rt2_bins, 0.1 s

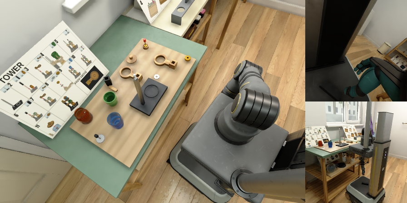R 48 2 426, -20 -11 -97, -50 87 0, 48, tips 13 9 104, 18 70 105, 3 69 105. Base. Camera 137 320 1486, 33 -29 -90, -77 -64 -8

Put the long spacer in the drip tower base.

0 128 128 122 128 128 128 102 128 128 128 128 128 128 128 128 128 128 128 128
